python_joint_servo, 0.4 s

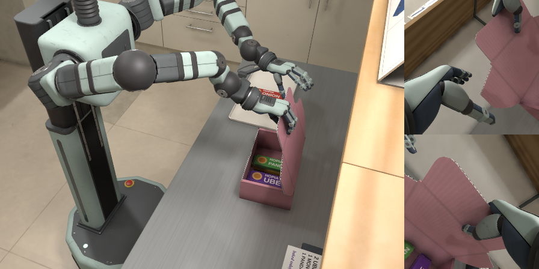R joints 118 9 60 89 49 35 -15, 649 -13 1045, 46 3 -89, 89 5 46, 0, tips 13 35 104, 17 47 106, 3 48 105, -11 49 103. L joints 103 57 55 107 -16 25 -85, 630 177 1023, 64 -28 -71, -66 27 -70, 81, tips 12 11 103, 18 -89 104, 3 -89 105, -11 -91 103. Torso joints 730. Base. Camera 752 -837 1779, -28 67 -69, 92 38 -1
right.servo_j([2.065, 0.157, 1.040, 1.560, 0.852, 0.603, -0.266])
right.gripper.move(0.000)
right.move_thumb(0.013, 0.035, 0.104)
right.move_index(0.017, 0.047, 0.106)
right.move_middle(0.003, 0.048, 0.105)
right.move_ring(-0.011, 0.049, 0.103)
left.servo_j([1.801, 0.987, 0.959, 1.867, -0.275, 0.437, -1.487])
left.gripper.move(0.081)
left.move_thumb(0.012, 0.011, 0.103)
left.move_index(0.018, -0.089, 0.104)
left.move_middle(0.003, -0.089, 0.105)
left.move_ring(-0.011, -0.091, 0.103)
torso.move(0.730)
base.move(0.000, 0.000, 0.000)

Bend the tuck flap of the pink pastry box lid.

right.servo_j([2.067, 0.163, 1.039, 1.545, 0.832, 0.577, -0.289])
right.gripper.move(0.001)
right.move_thumb(0.014, 0.038, 0.102)
right.move_index(0.017, 0.044, 0.105)
right.move_ring(-0.011, 0.048, 0.102)
left.servo_j([1.804, 1.013, 0.948, 1.926, -0.291, 0.469, -1.514])
left.move_thumb(0.012, 0.011, 0.104)
left.move_ring(-0.011, -0.090, 0.102)
